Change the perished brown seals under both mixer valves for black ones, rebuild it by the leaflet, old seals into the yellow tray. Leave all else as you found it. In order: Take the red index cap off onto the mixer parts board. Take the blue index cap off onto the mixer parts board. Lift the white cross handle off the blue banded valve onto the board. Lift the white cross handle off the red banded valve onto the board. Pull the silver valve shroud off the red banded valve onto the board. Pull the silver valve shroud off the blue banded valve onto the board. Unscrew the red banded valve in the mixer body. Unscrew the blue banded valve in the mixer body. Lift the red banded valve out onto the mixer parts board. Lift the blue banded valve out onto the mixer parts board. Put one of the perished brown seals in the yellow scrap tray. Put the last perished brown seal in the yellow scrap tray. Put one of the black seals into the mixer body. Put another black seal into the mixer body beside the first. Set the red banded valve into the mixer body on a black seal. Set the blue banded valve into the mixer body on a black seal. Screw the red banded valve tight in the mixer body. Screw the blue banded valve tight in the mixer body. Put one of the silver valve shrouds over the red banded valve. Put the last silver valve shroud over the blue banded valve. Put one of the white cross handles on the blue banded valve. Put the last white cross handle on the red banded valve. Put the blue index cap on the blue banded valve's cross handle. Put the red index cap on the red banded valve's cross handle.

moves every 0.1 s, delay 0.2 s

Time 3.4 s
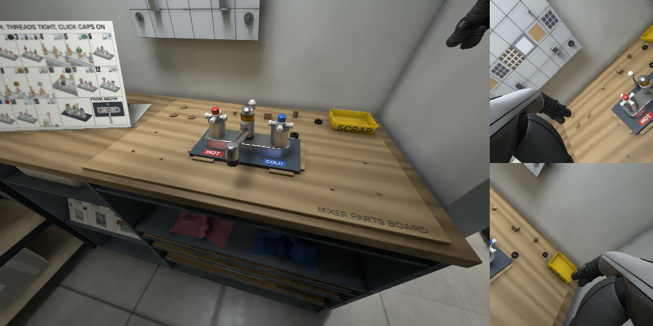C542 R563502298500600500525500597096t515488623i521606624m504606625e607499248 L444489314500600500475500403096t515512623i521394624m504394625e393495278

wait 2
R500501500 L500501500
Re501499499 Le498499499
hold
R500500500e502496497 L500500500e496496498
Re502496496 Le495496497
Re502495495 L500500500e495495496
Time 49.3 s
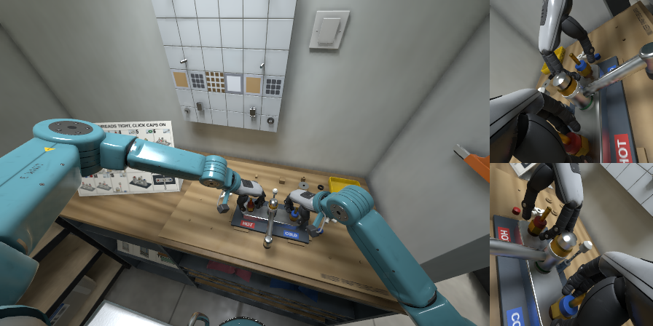C542 R543623323500600500459500591033t516522624i524570625m506570625e589601245 L506623332499600500406500465035t517478625i524428625m506427625e418545316

R499500500500528499500 L500500500500528500500e501528498
R499500500500529499500e480504505 L500500499500529500500e504533497
R500500500500533500500e488497513 L500500500500534500500e513531498
R501500500500543500500e480495520 L500500500500544500500
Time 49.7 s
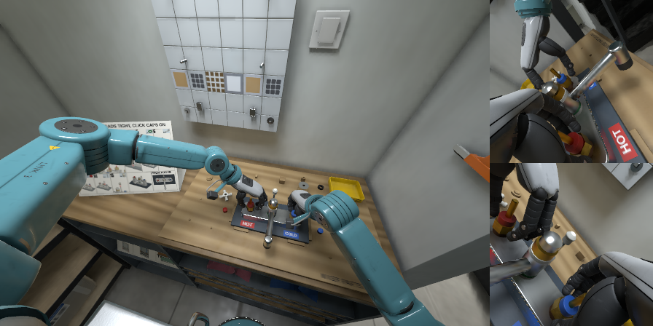C542 R543623323500600500503500600033t515522624i524570625m506571625e580605245 L506623333500600500400500509033t516477624i524429625m506429625e420548316

R500500500500543499500 L500500500500544500500
R499499500500525499500 L501499500500526499500
R499500500500508500500 L500500499500508500500
R500500500
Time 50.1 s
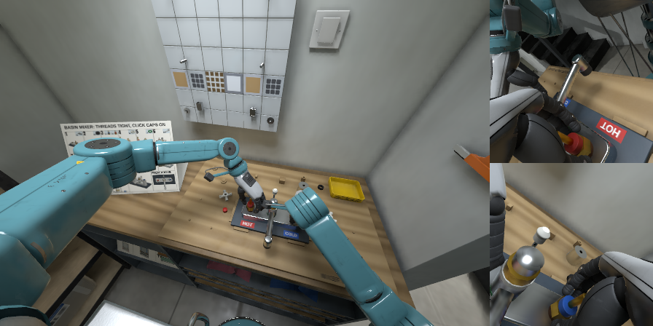C542 R543623323500600500557500582033t515522624i524570625m506571625e571604251 L506622333500600500421500562033t516477624i524429625m506429625e429557316

Rt500505500i500496500m500495500 Lt500496500i500504500m500504500
Rt500506500 Lt500495500
Ri500496500m500495500 Li500505500m500504500
Rt500505500i500496500m500495500 Lt499496500i500505500m500504500
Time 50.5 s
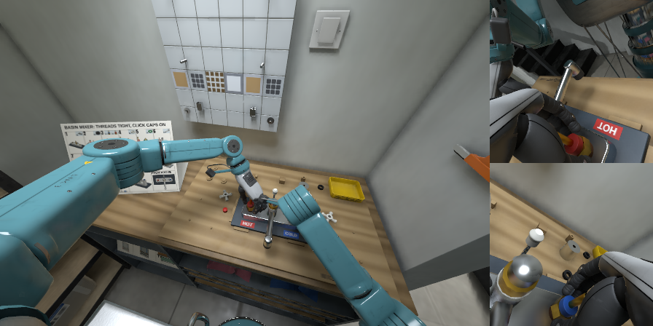C542 R543622323500600500563500578032t515523624i524570625m506570625e569604251 L506623332500600500426501567032t516476624i524430625m506429625e431558317

Rt500504500i500496500m500495500 Lt499496500i500505500m500504500
Rt500504500i500496500m500495500 Lt499500500i500505500m500504500
Rt500499500i500496500m500500499 Lt500501500i500505500m500504500
Rt500505499i500499500m500497499 Li500501500m500504500
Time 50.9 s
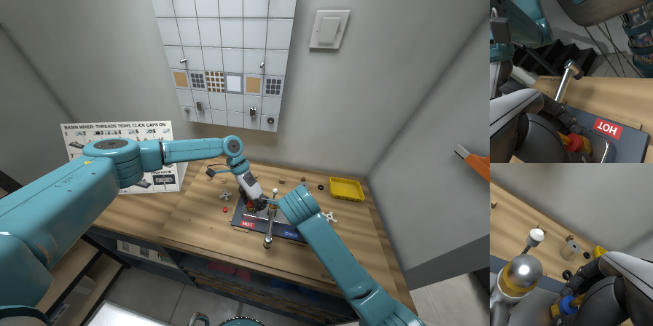C542 R543622323500600500563500578021t516529625i524565625m506564626e569604251 L506623332500600500426500567022t515472625i524436625m506435625e431557317

Rt501519494i499493498m500490496 Lt501488497i499504499m500503499
Rt502528490i498489496m500486494 L500500501t502474491i498510496m500508496
Rt502526490 Lt503468488i498514495m499512494
Ri498488496m499486494 Lt502475491i498512495m499511495
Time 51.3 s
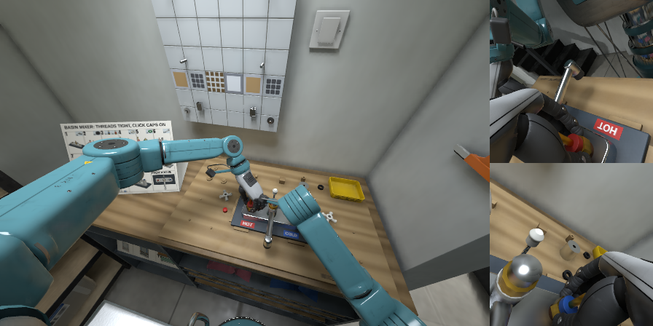C542 R543622323500600500563500578018t516530625i524563625m506563626e569604251 L506622332500600500426500567019t515473625i524439626m506437625e431557317

R500500500500491500500 L501500500500492500500t502473490i498514495m499512495
R500500501500470500500 L501500500500470500500t502470488i497515494m500514494
R500500501500456500500e543494490 L500500501501455500500t503467486i497516494m500515493e465489495
R500500500500458500500t503528489i498487496m500486494 L500500501500457500500t503466485
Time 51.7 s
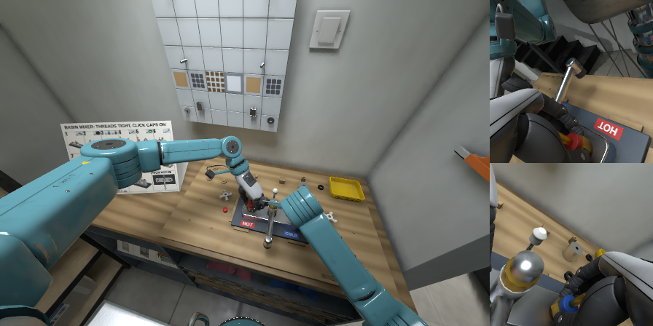C542 R543623323500600500554500584016t516531624i524562625m506562625e570604251 L506623333500600500419500559016t516470624i525440625m506438625e430557317

R500500501500463501500t503531487i497485495m500484493 L500500501500464500500e482482498
R500500501500466501500t503534484i497484493m500482491 L500500501500467500500
R500500500500468500500 L500500501500468499500e494482501
R500500500499469500500t503532486i497485494m500484492 L500500501499469499500
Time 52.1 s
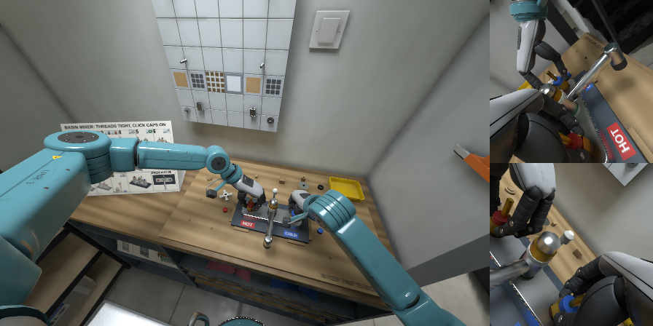C542 R543623323500600500497500600015t516531624i524561625m506562625e586601247 L506623333499600501400499503015t516469624i525440625m507437625e419552315

R500500500499470501500t502529488i497487495m499485493 L500500500499470500500
R499500500500468501500t502525490i497489496m499487494 L500500500500467500500
R499500500500460500500t503529488i497487495m499485493 L499500501500459500500m499517492
R500500500499452500500t503533485i497485494m500483492 L499500501500451500500
